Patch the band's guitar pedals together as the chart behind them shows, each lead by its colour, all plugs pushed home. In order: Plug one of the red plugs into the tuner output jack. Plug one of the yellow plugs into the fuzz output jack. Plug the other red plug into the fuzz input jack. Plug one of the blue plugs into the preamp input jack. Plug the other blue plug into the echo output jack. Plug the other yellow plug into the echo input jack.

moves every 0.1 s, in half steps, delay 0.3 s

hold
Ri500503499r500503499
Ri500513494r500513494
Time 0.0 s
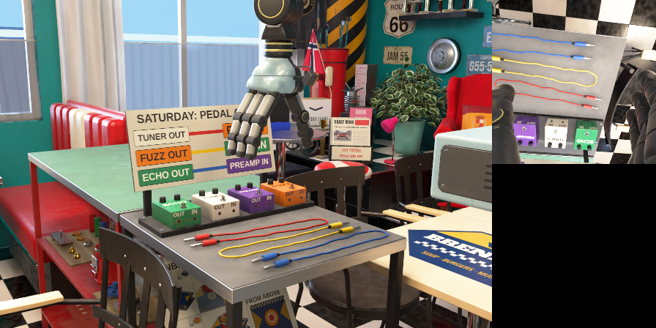C511 R518541515500600500422500438152t500408676i530590678m500590678r470590678e589388477

Ri500520490r500520490
Ri500528482r500528482
Ri500522485r500522485
Ri500515489r500515489
Ri500507494r500507494
hold
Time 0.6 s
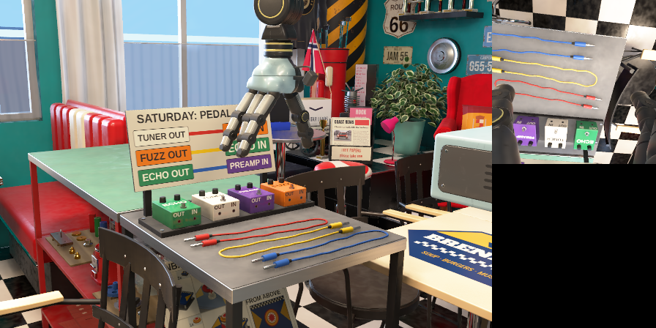C511 R518541515500600500422500437152t500407676i530613666m500590678r470613666e589388477

Ri500501499r500501499
Rt500504500m500497500
R501504502t500507500m500493500
R503506501t500510500m500490500
R503506501498502501500t500511500m500489500
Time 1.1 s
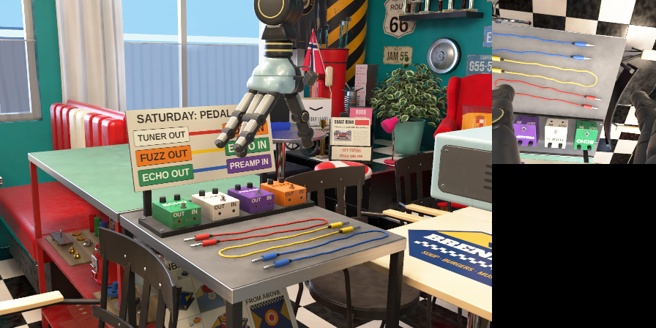C511 R518541515500600500422500437152t500408676i530622660m500590678r470622660e589388477

R503506501t500510499m500490499
R504508503499502503500t500508499m500490499
R503510501t500506499m500490499
R503510501500502500500t500506500m500489500
R504510503500502500500t500507500m500494500
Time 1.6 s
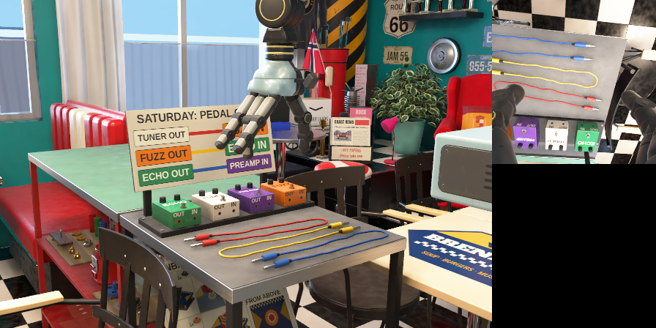C511 R518542515499600499421499438129t500422676i530623659m500574678r470623659e589389479

R504512503499502503500t500508500m500494500
R504512503499502503500t500508500
R504510503498504501500t500499501m500494501
R504510503t500508501i500499501m500481500r500499501
R504510503499502503500t500499500i500502498m500499500r500502498
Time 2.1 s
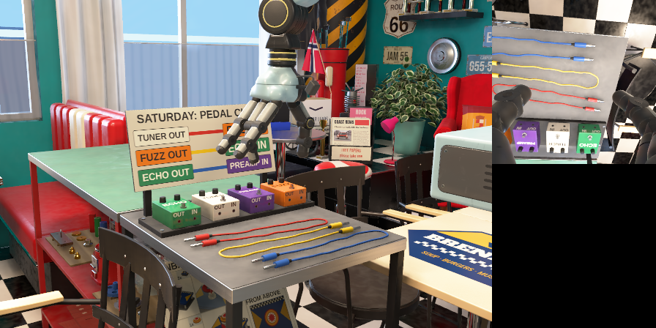C511 R519546516498600498420497440106t500432676i530623659m500562678r470623659e589391481

R504508503t500504499m500504500
R503506501t500503499
R503506501500502500500t500503499i500503497r500503497
R503506501t500502500
R503506501
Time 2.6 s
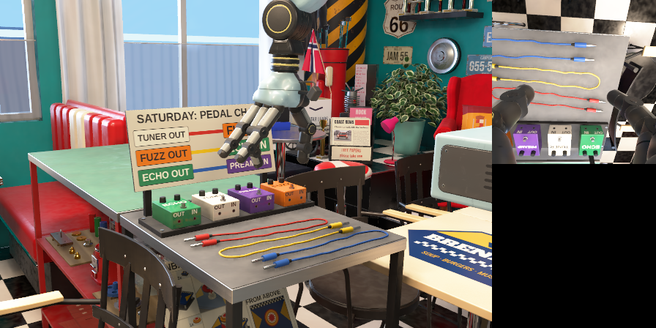C511 R520548516496600498419496441100t500435676i530622659m500558678r470622659e590391482

R500504500498500501500i500504496r500504496
R500502500
hold
hold
R497502499i500503498r500503498
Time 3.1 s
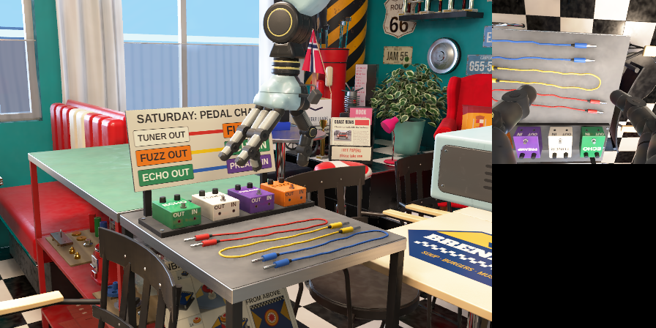C511 R520549517496600497419495442100t500437676i530622659m500560678r470622659e590392484

R492506502500494500500t500504500m500497500
R488512506500488500500t500507500m500493500
R479520511500480500500t500510500m500490500
R471526513501474502500t500510500m500489500
R465534516501468502500m500488494
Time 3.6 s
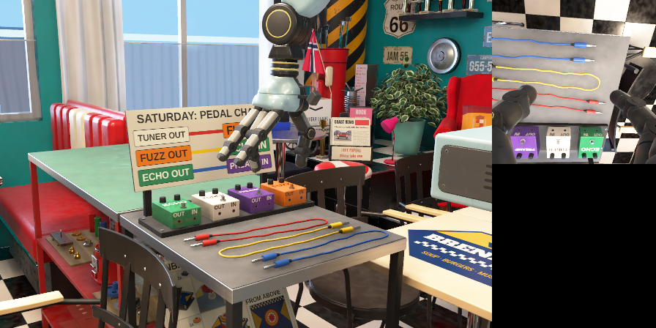C511 R519550517496600497420495440097t500439676i530624658m500559678r470624658e589393484

R462536518498462501500t500505500m500488489
R460538519498460501500t500507496m500489485
R458540520501462502500t500509490m500490487
R457540518501460502500t500511486m500490492
R457540518500460500500t500511485m500490497
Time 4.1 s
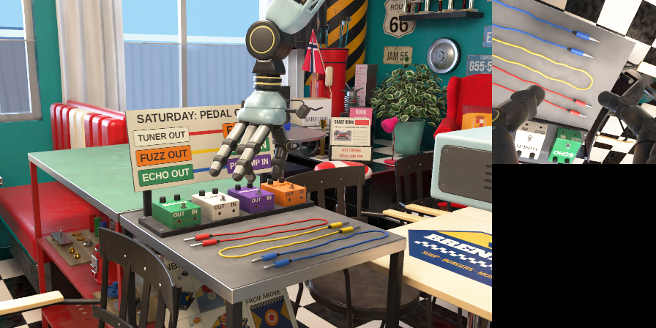C511 R510559521497600495441494419068t500449676i530625657m500540671r470625657e585402494

R458540520498460501500t500510489m500494499
R457540518499460503500t500507494m500494499
R458538520501462502500t500505498m500495499
R458538520500462500500t500504501m500496500
R458540520500460500500t500504501
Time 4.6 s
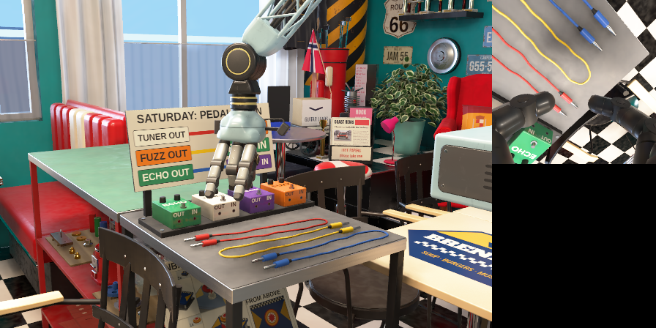C511 R499570526499600493476493403038t500466658i530625657m500527660r470625657e578417506

R460542519501460502500t500504501
R463540515501462502500t500502501
R468540512500464500500t500503499i500498502m500496498r500498502
R478538509500468500500t500501500i500501500m500499500r500501500
R486534507501474502500
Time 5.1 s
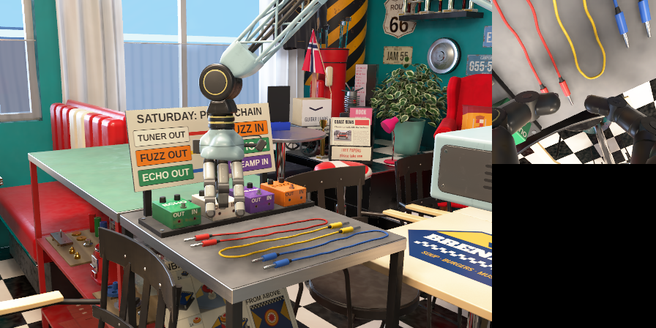C511 R487581531501600492514492401028t500472658i530625657m500523660r470625657e572434514

R493526504501482502500t500503499i500498502m500497499r500498502
R498520501500488500500t500502500i500499500m500501500r500499500
R500510500500494500500
Ri500502498r500502498
Ri500505496r500505496
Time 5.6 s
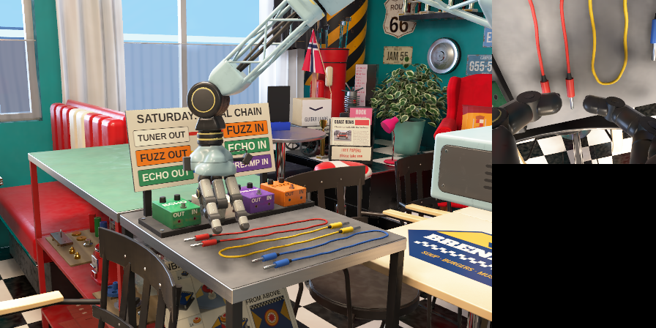C511 R483590533504600492539491408022t500474657i530623659m500520659r470623659e567447518

Ri500505496r500505496
R500502500501498502500
R503514496506488503500
R503528494510480506500
R503540492510476506500
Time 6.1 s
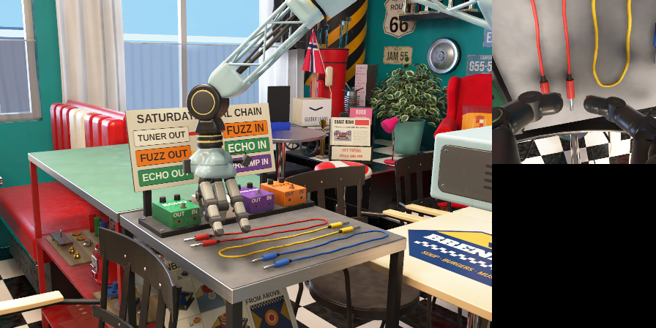C511 R483591533503600492540492409024t500475658i530624657m500522659r470624657e567447518

R502546495510478506500
R503542496507486505500
R502530499
R506514495
R508504489
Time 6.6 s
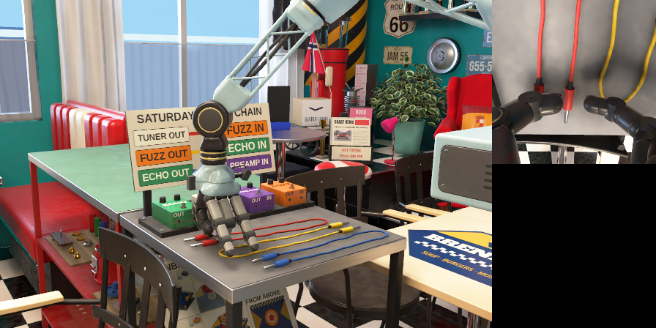C511 R483601532499600501557501418024t500475658i530623658m500522660r470623658e564449517

R510504488498500496500
R509504491495500496500t500500501
R509504491493500495500
R508506489490500494500
R507506492489502492500
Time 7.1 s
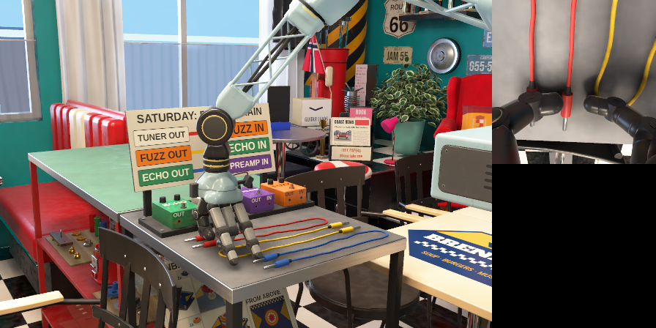C511 R485602530499600501557501418024t500475657i530623658m500522660r470623658e564449517

R506504495489502492500t500500501
hold
hold
hold
Rt500500499
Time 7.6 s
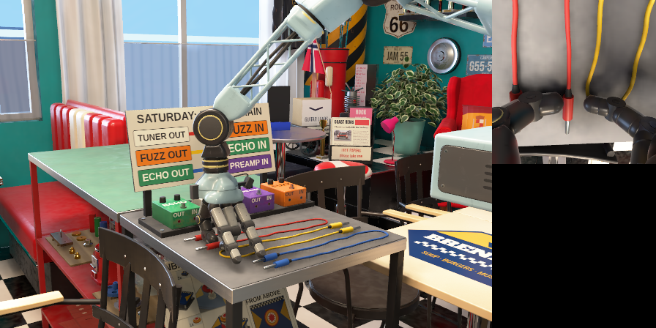C511 R487603528504600494556492418024t500475658i530623658m500522660r470623658e565452519

R502500499499500498500
R501506497
R501510497
R500500500
Rt500500501m500501501
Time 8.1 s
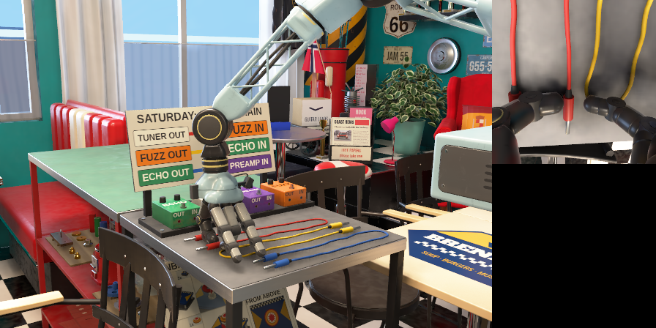C511 R487603528505600493556491418023t500475658i530623658m500522660r470623658e565453520

R500500500
hold
hold
Rm500500501
Rt500501501
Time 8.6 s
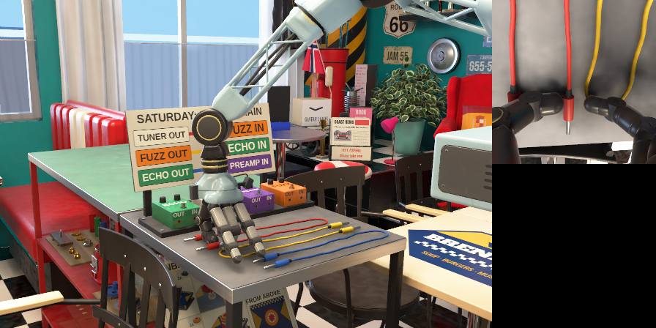C511 R487604528505600493556491418024t500475658i530623658m500522660r470623658e565453520

R501504497t500504500m500496500
R501508497t500505500m500495500
hold
R500508500m500501501
Rt500503501
hold
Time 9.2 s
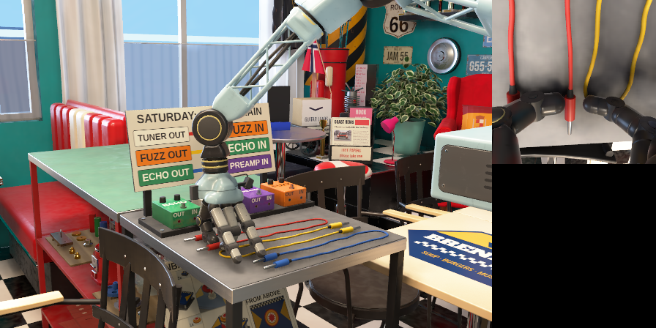C511 R487604528505600493556491418019t500478658i530623658m500520659r470623658e565453520

Rt500503500m500501501
Rt500503500
Rt500503500m500501501
hold
Rt500503501
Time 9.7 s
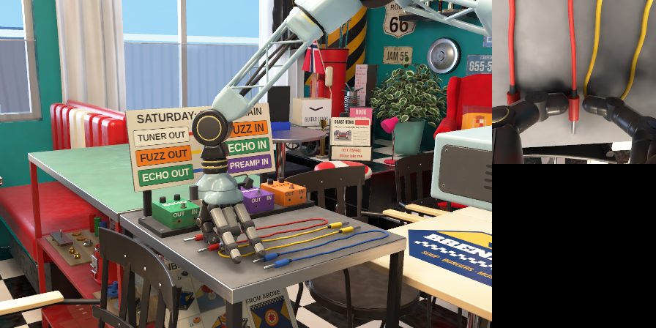C511 R487604528505600493556491418015t500482658i530623658m500520659r470623658e565454520

hold
Rt500502501
Rt500503501
hold
Rt500500499i500500499m500496500r500500499
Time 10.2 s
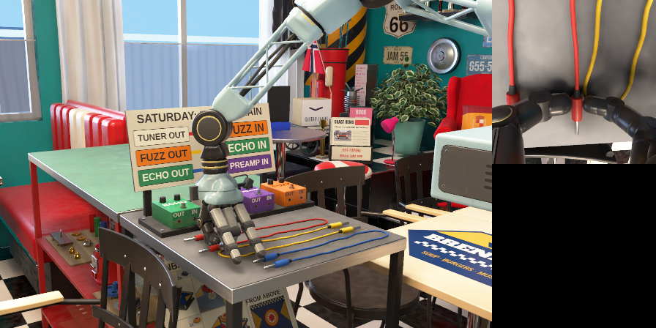C511 R487604528505600493556491418011t500486657i530623658m500520659r470623658e565454520

Rt500500499i500499501r500499501
Ri500498501r500498501
R500500500
R501478497497504499500i500499500m500497500r500499500
R505452497497512499500i500497503r500497503
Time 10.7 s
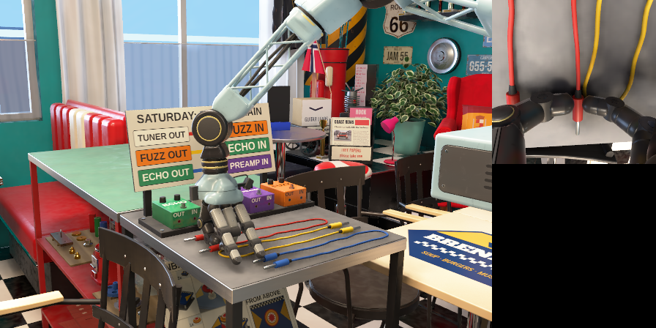C511 R487604528505600493556491418009t500487657i530621660m500520658r470621660e565454520

R512436505496530497500t500502499m500497499
R516438517494548497500
R518458529491558496500i500500499r500500499
R518480538490562498500t500502499m500497499
R517494541488564499500t500502499i500502499m500497499r500502499
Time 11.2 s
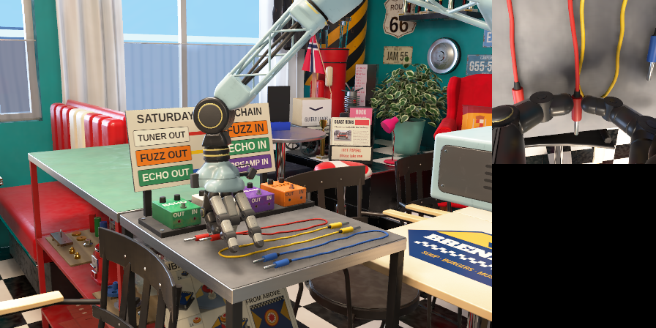C511 R488595527505599491546489412008t500487657i530619662m500519659r470619662e568447519

R518500543488564499500t500500502i500509492m500499502r500509492
R518502543491564500500t500502502i500509492m500498502r500509492
R518504543492564502500m500497502
R517506541491564505500m500496500
R516510544491562505500m500495500
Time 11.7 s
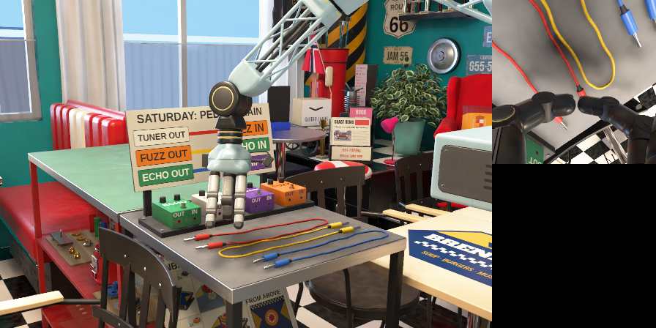C511 R493589537498598480490480403001t500490656i530618663m500514658r470618663e576445522

R511514542494560505500m500495500
R504520538496554505500m500495500
R497524533496542505500t500502499i500497503m500497498r500497503
R491526525498528505500t500503498i500493506m500497497r500493506
R493518513500514504500i500493506r500493506
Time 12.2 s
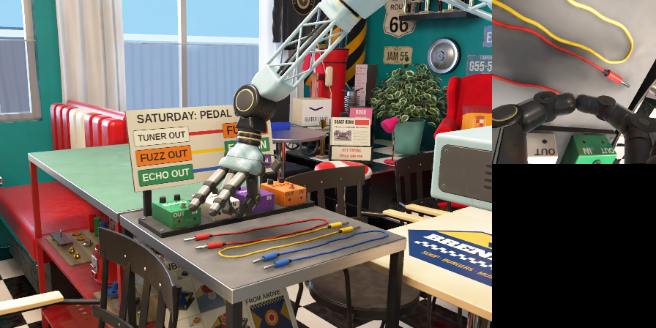C511 R496592549483596478437472428000t500491658i530624657m500511661r470624657e583446525

Ri500493505r500493505
Ri500494504r500494504
Rt500502499i500494504r500494504
R500496500t500501499i500496503m500497499r500496503
R503480496501496497500t500497499i500501500m500501499r500501500
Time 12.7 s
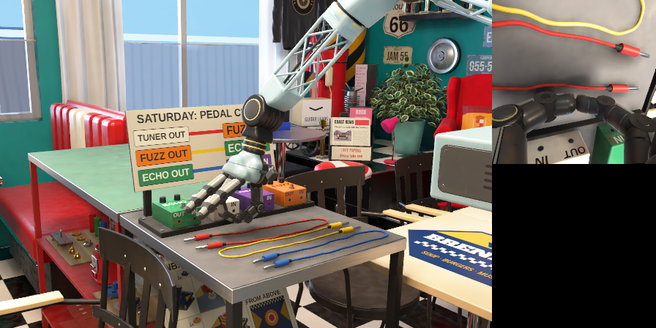C511 R495596554475595481423468445000t500491658i530616664m500510660r470616664e585450527

R501462488503488496500t500489501i500508494m500508500r500508494
R492456472504472495500t500484500i500512491m500513500r500512491
R484464456507458492500t500486501i500510492r500510492
R478480444511450490500t500491500
R475492439511448492500t500497500m500502500
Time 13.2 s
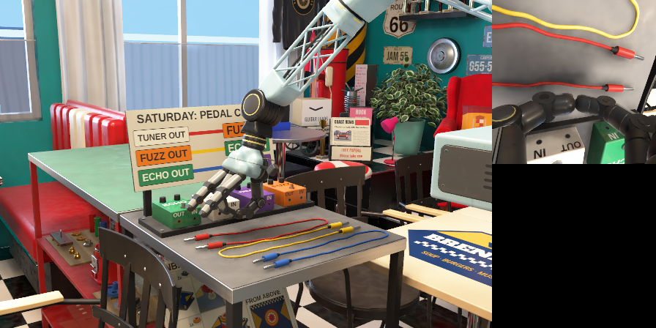C511 R495591552477596481426470439005t500486658i530617664m500514660r470617664e584445525

R474500437511446492500
R474502441512446494500
R477504447512450494500
R483506455512456496500
R490510472510466497500
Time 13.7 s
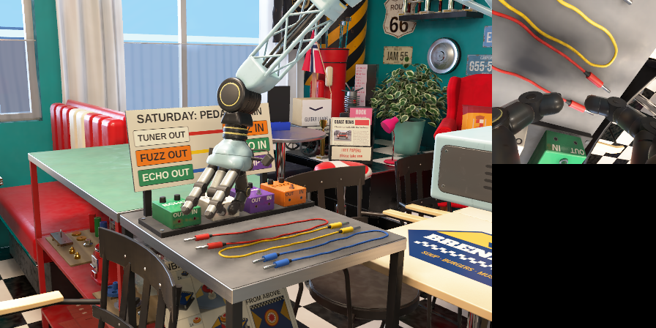C511 R490587538492598483458481411024t500475658i530625657m500523660r470625657e574440519

R495514487506478499500
R498510496503488501500
hold
hold
hold
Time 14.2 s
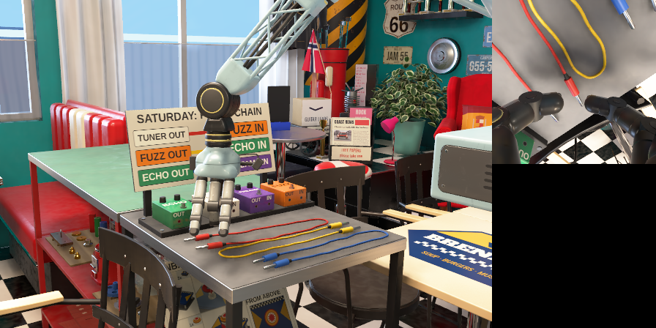C511 R486590529500600491492491401024t500475658i530625657m500523660r470625657e565439513

R501516502499502498500
R502536504499504498500
R500550504500504500500
R502552504
R501542502
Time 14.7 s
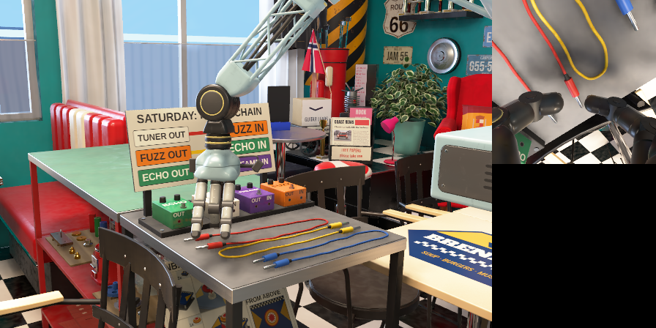C511 R486591529500600491494491401024t500475658i530625657m500523660r470625657e564440513

R500528500
R500514500
hold
R502502499t500499500
hold
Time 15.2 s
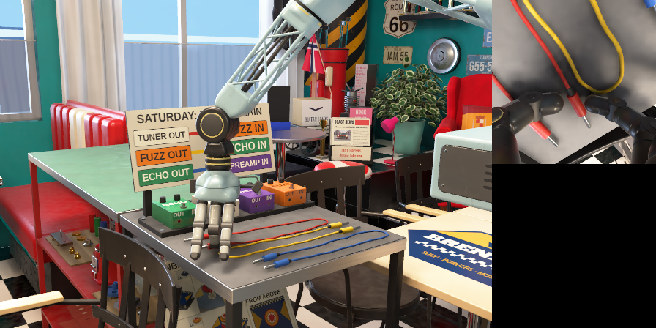C511 R486603530500600491492491401024t500475658i530625657m500523660r470625657e561448515

Rt500502500m500498500
R500502500t500505501m500495500
R500504500
Rm500495500
Rt500503501m500495500
Rm500495500
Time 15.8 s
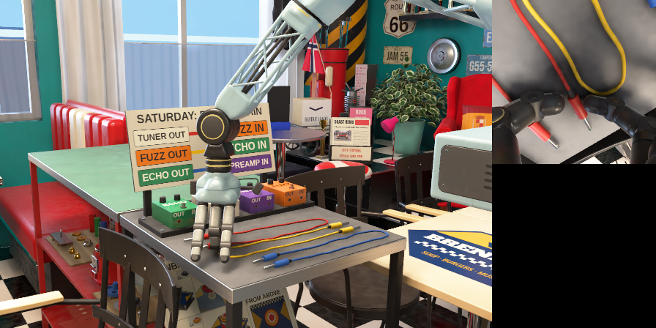C511 R486604530500600491492492401017t500479657i530625657m500520660r470625657e561449515

Rt500500499m500496498
Rt500505496i500497503m500488493r500497503
Rt500510493i500493506m500481487r500493506
Rt500512493i500491508m500480488r500491508
Rt500514494i500492507m500481490r500492507
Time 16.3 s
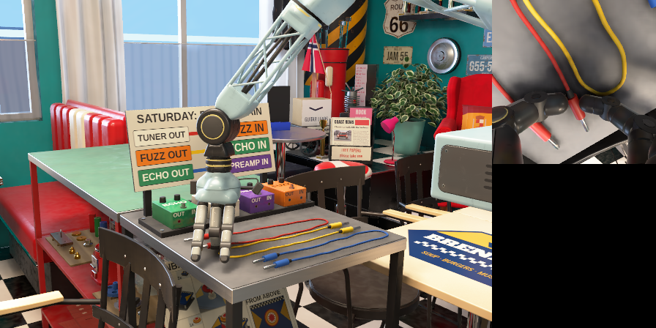C511 R486604530500600492492492401012t500481657i530625657m500516660r470625657e561449515

Ri500492506r500492506
Ri500492506m500480489r500492506
R503484496500502500500t500513493i500494504r500494504
R504462495498506501500
R512440505494520501500
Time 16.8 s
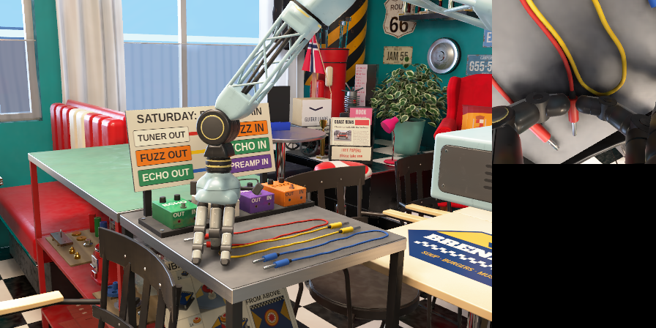C511 R486604530500600491492491401005t500483656i530610669m500512659r470610669e561449515

R522432520489534501500i500497501m500480487r500497501
R528450540488546504500i500496502r500496502
R530476552487554505500i500495503r500495503
R530496561485558506500i500493503r500493503
R528504562486556507500
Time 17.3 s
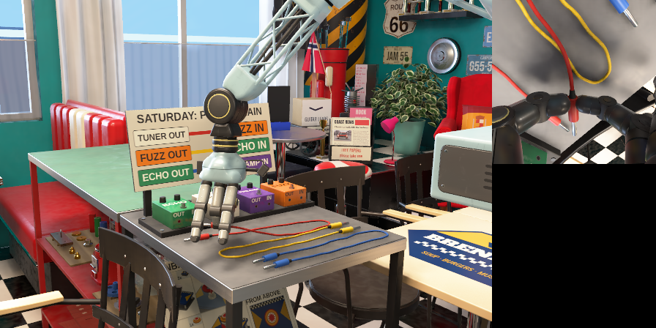C511 R489591532497599487474487404005t500483657i530606671m500512659r470606671e567441515

R523510560488554511500
R515518555490550512500i500495502r500495502
R505528545493538508500
R494532532496524505500
R493522517499512503500
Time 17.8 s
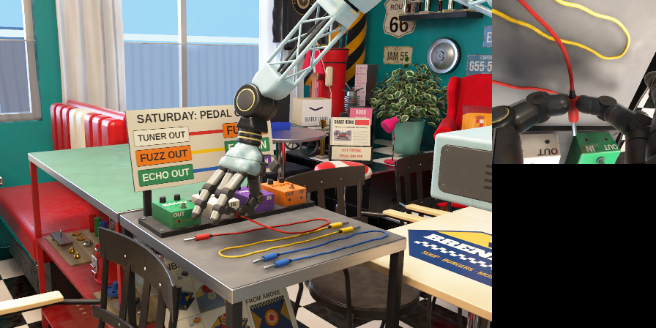C511 R496591548481596481431473433005t500483657i530598674m500512659r470598674e582443523

R497508506
hold
hold
Ri500505498r500505498
Ri500514492r500514492
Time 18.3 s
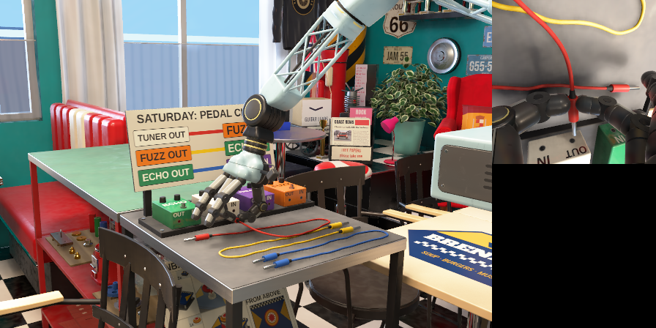C511 R495597554475595482422469446005t500483657i530595676m500512659r470595676e585449527

Ri500514492r500514492
Ri500514492r500514492
Ri500514491r500514491
Ri500512491r500512491
Ri500512491r500512491
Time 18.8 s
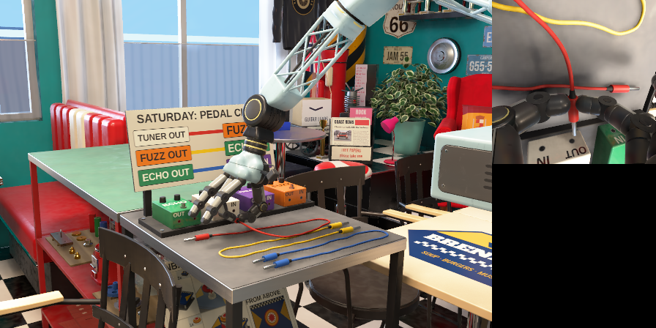C511 R495597554475595482422469445005t500483657i530609668m500512659r470609668e585449527

Ri500508493r500508493
Ri500506495r500506495
hold
hold
R496500505496508497500
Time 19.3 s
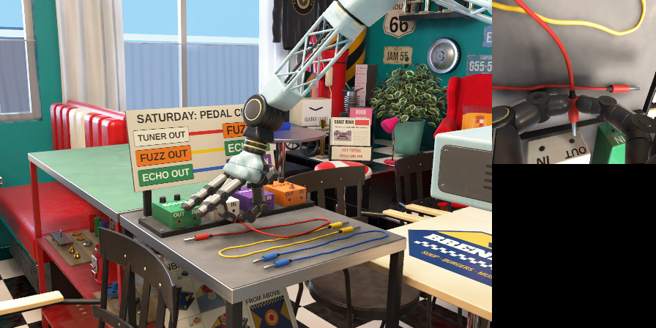C511 R495597554475595482422469445005t500483657i530623658m500512659r470623658e585449527

R490500507493516495500
R490500507495512496500
R491498509
R494498510
R494500510
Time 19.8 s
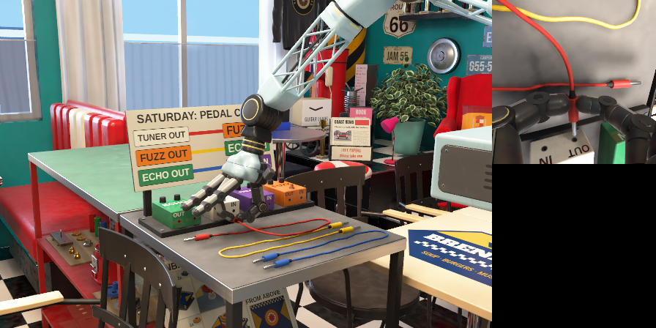C511 R494597555476595481418469452005t500483657i530623659m500512659r470623659e582450526

R494500510
R495498507
R496500505
hold
hold
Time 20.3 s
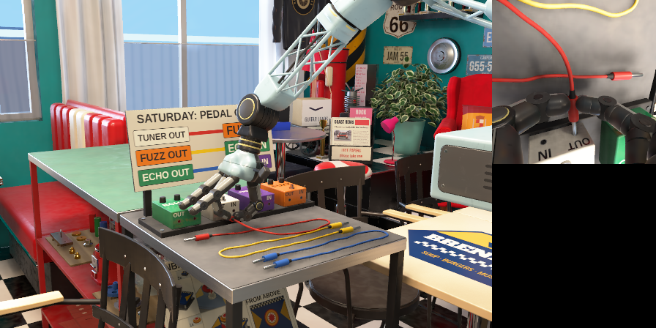C511 R492597558476595481418469452005t500483657i530623659m500512659r470623659e581452527

hold
R497498506
R492498515501502502500
R489500517
R488498520
R486498521500500500500
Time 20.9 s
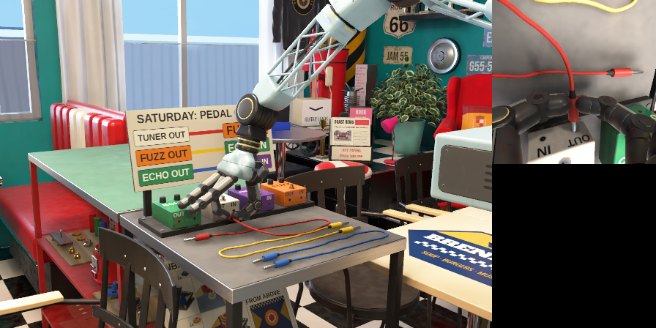C511 R491597559475595481417469453005t500483657i530623659m500512659r470623659e581453527

R485498524
R484498526
R487498523
R490498516
R492498515
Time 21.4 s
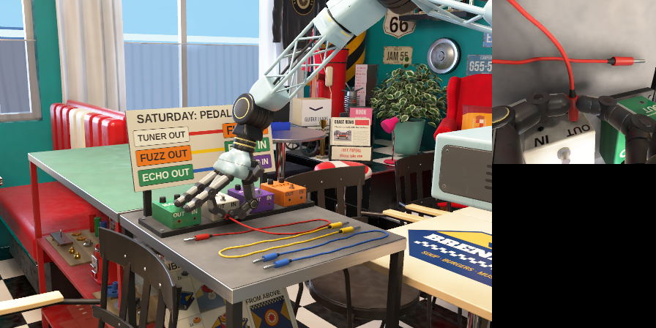C511 R488597563475595481417469453005t500483657i530623659m500512659r470623659e579456527

R496498509
R498498505
hold
R498498505
hold
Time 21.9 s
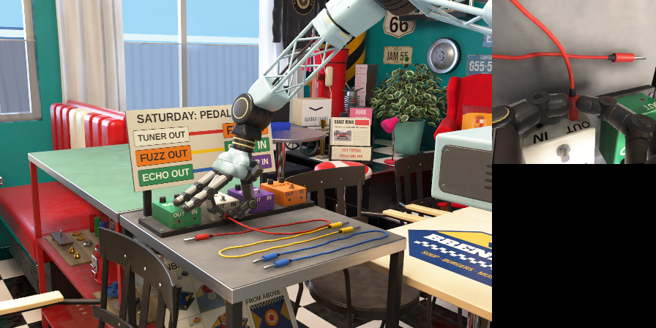C511 R488597563475595481418469453005t500483657i530623659m500512659r470623658e579457527

hold
R499498503t500507496i500503498m500489494r500502498
R501498502t500499500i500501500m500499500r500501500
Rm500501500
R500500500500500500500t500499500i500499501
Rt500499500m500501500r500500501
Rt500498500m500501500r500498503
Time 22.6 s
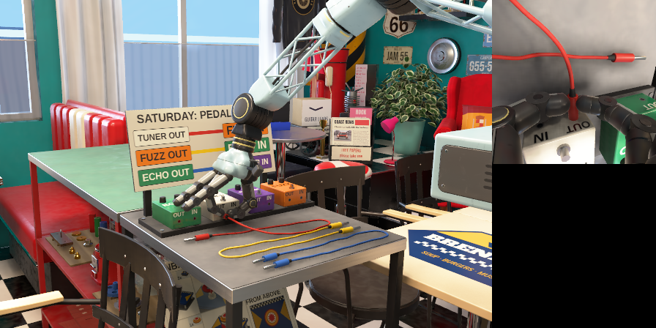C511 R488596563475595481417469453007t500482657i530624658m500513660r470623659e579456527

R500496500t500494500m500505500r500499501
R502490499500502500500t500490500i500501499m500511500r500501499
R507474496502510499500t500491501m500512500
R514462493502522499500t500495501i500502498m500508501
R541460492503542496500i500502498
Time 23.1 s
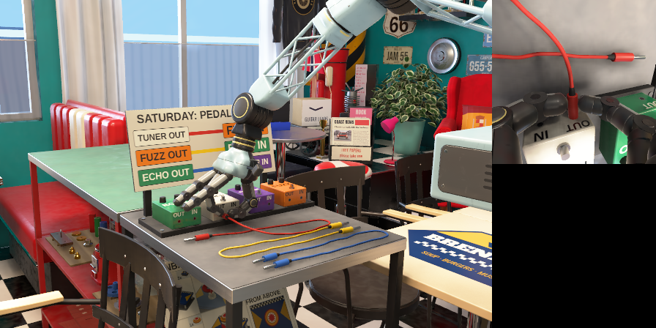C511 R488596563475595482417469453017t500478657i530623659m500518660r470622659e580455527

R572468492503564492500i500503497r500501499
R596478490502580490500
R612490489502590490500
R620498492501594488500i500504496
R621500493498594488500
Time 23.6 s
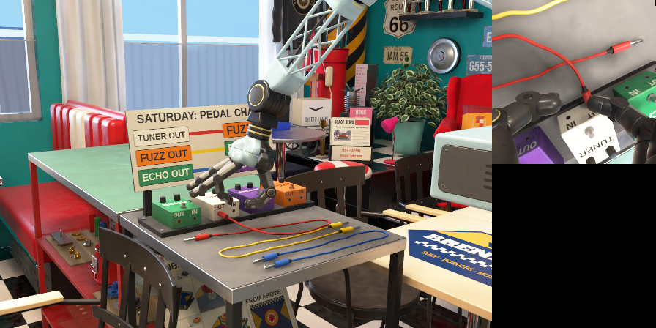C511 R502587561474596496404474497030t500472658i530622659m500526660r470624657e581434518

R620500492494594489500
R621500493494594489500
R622502492492594489500
R620502492490594489500
R610504494489592492500
